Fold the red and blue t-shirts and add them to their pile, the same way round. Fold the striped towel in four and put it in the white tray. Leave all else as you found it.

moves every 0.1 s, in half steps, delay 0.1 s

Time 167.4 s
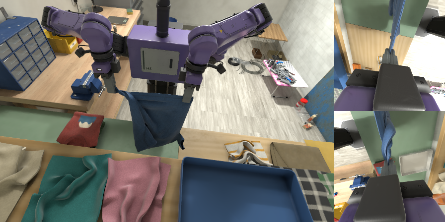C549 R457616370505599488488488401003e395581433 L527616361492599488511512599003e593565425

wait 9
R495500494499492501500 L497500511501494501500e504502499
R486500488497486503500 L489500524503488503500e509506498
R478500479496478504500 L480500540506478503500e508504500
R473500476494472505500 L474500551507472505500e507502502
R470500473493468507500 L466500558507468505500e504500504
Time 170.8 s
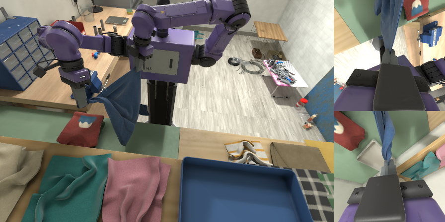C549 R434618352501595469581481445003e386598430 L475618408480598502421483559003e568560422

R488506492495470515500 L421506529508468503500e434504498
R489508491495470515500 L419508530508468503500e432506503
R490508492495470515500 L418510529510468505500e429504514
R492506494497470514500 L417510527508468503500e427504521
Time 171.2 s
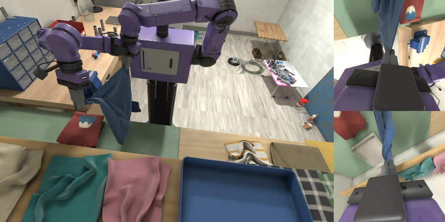C549 R432619350499594467591488461003e385600429 L461619413479598503412479542003e556559423

R492508494497470514500 L417510524507468505500e427512512
R493508495497472514500 L420510522507468505500e432518503
R496508496495476513500 L427510518507472505500e439520501
R499508496497480511500 L441508513506478503500e449518500
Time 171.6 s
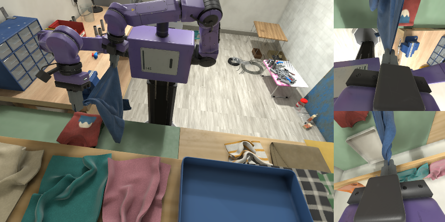C549 R430620349497593464598496480003e384603429 L446621417476597503405476521003e541562425

R500506497497484508500 L456506511506484503500e462516500
L473502509504490502500e477512499
Le489506499
hold
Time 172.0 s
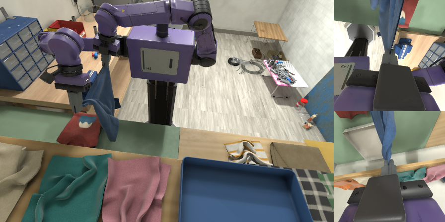C549 R430621349496593462599500488003e384604429 L439622418475597503404475512003e536564425

hold
hold
hold
hold
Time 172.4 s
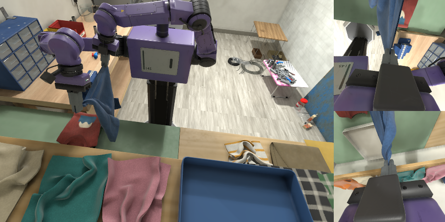C549 R430621349496593462599500488003e384604429 L438621418475597503404474512003e536564425

hold
hold
hold
hold
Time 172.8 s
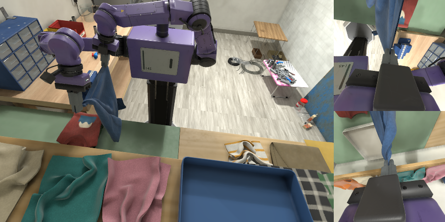C549 R430621349496593462599500488003e384604429 L438622418475597503404475512003e536564425

hold
hold
hold
hold
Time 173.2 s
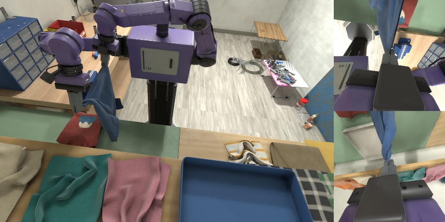C549 R430621349496593462599500488003e384604429 L438622418475597503404475512003e536564425

hold
hold
hold
hold
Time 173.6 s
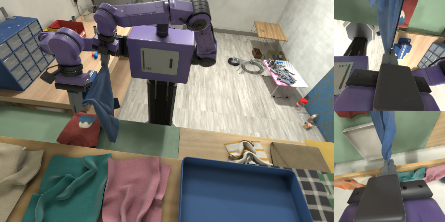C549 R430621349496593462599500488003e384604429 L438622418475597503404475512003e536564425

hold
hold
hold
hold
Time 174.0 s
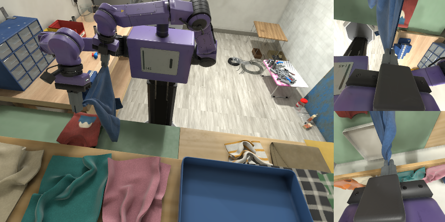C549 R430621349496593462599500488003e384604429 L438622418475597503404475512003e536564425

hold
hold
hold
hold
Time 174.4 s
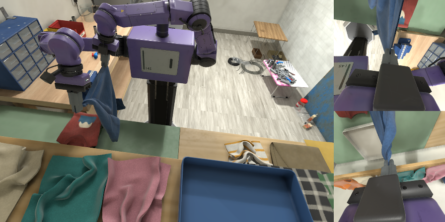C549 R430621349496593462599500488003e384604429 L438622418475597503404475512003e536564425

hold
hold
hold
hold
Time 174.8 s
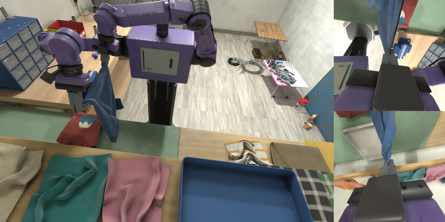C549 R430621349496593462599500488003e384604429 L438622418475597503404475512003e536564425

hold
hold
hold
hold
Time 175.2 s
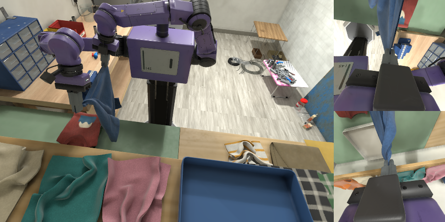C549 R430621349496593462599500488003e384604429 L438622418475597503404475512003e536564425

hold
hold
hold
hold
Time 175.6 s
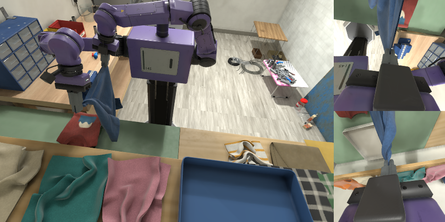C549 R430621349496593462599500488003e384604429 L438622418475597503404475512003e536564425

hold
hold
hold
hold
R504510499 L504510502
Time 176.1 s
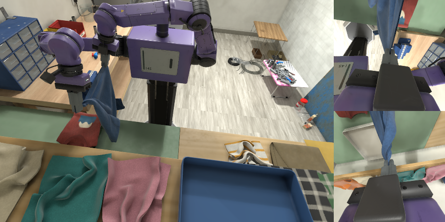C549 R430621349496593462599500488003e384604429 L438622418475597503404475512003e536564425

R509522498 L508522500
R514538498 L516538499500498500500
R521548497 L521546497
R526554496 L527552497
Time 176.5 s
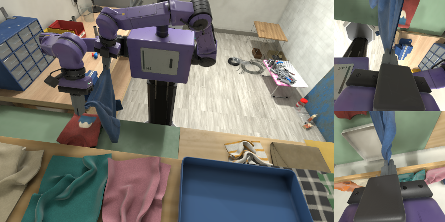C549 R432626349496593462599500488003e384605429 L440626418475597503404475511003e537564424

R530556497e502522487 L530552497
R534554496e505522485 L534554499503500500500
R537552496500498500500e508520482 L537552499
R543552493e511516479 L541552498506500500500
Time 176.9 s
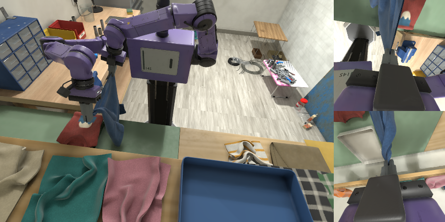C549 R437636348496593463599500488003e384609427 L446636418474597504404474511003e541564422

R547552495e515514475 L547550495507500499500
R551550494500500500500e518512473 L553550495507500499500
R556550493e521512470 L557548494507500499500
R558548493e524514467 L558548493507500499500
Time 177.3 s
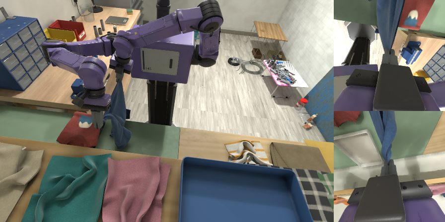C549 R445644347496593463599500488003e386610423 L453644417475596507404474510003e545564419

R560548491 L560548494507500499500e540508472
R560548491 L560550494507500499500e540510472
R558550493 L560550494507500499500e539510475
R557548494 L558548493507500499500e536510478
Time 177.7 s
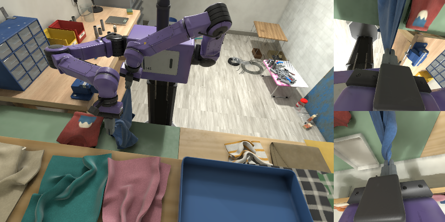C549 R456653346496593463599500488003e392613416 L464654415475596511404474509003e554565414

R556548493 L557548494507500499500e534512477
R556548493499500499500 L556548493506500497500e531514477
R556550493499500496500 L554550494507500499500e531514477
R554550491 L554550491507500499500e529516479
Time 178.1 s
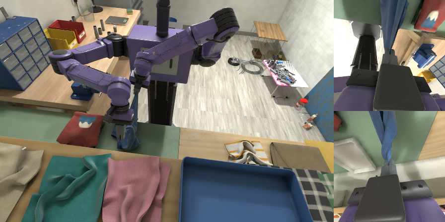C549 R465661345496593463599500488003e396615412 L473661414475596514404474508003e558566411

R554550491499498496500 L554550494509500498500e528518477
R554550491499498496500 L556550493509500498500e529520476
R554550491499500496500 L556550493507500499500e529520476
R554548491499500496500 L554550491507500499500e529520479
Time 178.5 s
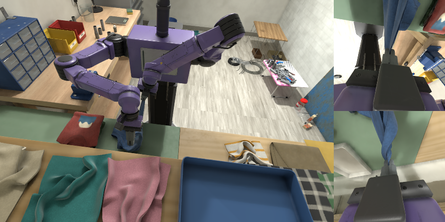C549 R474670344498593463599497489003e402619407 L482670413476595519404474507003e564569407

R553548490497500497500 L554548491507500499500e529522479
R553548490497500497500 L553548493507498499500e529524479
R551548491499500496500 L553548493507498499500
R551548491499500496500 L553548493507500499500
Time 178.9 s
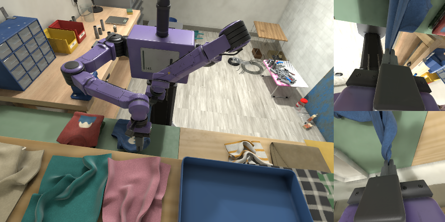C549 R484679342500593463599495488003e411624403 L492679411476594523404474505003e570574402

R551548491499498496500 L553548493507500499500
R551548491 L551548494
R551548491497500497500 L551548494503500503500
R550548492497500497500 L550548492501498504500
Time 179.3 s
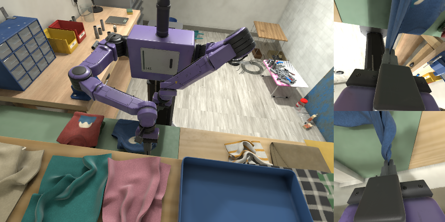C549 R492687340502593463599494489003e416627400 L500687410476594526404474505003e574577400

R550548492e544534489 L550550492501498504500
R549548491 L549550491500498506500
R549550491499500499500 L549550491500498506500
R549548491 L549548491500498506500
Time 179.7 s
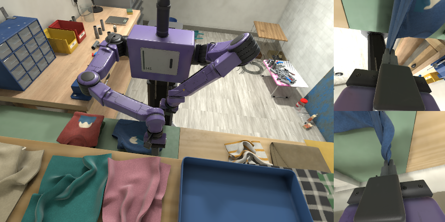C549 R501695339503593462599493488003e424632398 L509695409473592526404471504003e579582398

R547546492497500497500 L548548494501498504500e539534489
R547546492 L548546494501498504500
R546544491499498496500 L547546492501498504500
R546542491e548530502 L546544491500498506500
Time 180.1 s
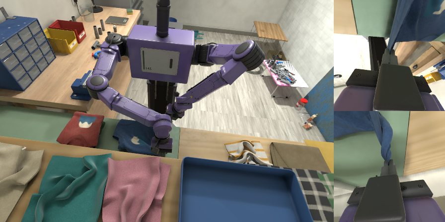C549 R509703338503592462599491488003e433636397 L517703407469591527405468502003e586587396

R544540492 L546542491500498506500
R544538492 L546538491500498506500
R544536492497500497500 L546536494500498506500
R544534492 L544534492498498507500
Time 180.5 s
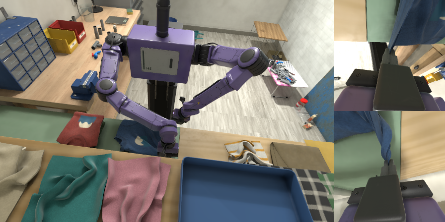C549 R517710336505593462599491489003e442641398 L525710406466590526407464501003e593593396

R544532492 L543532493497500508500
R541530492499500496500 L541530492495500507500
R540528493e545522513 L541530492495498507500
R539526492 L540528493495498507500
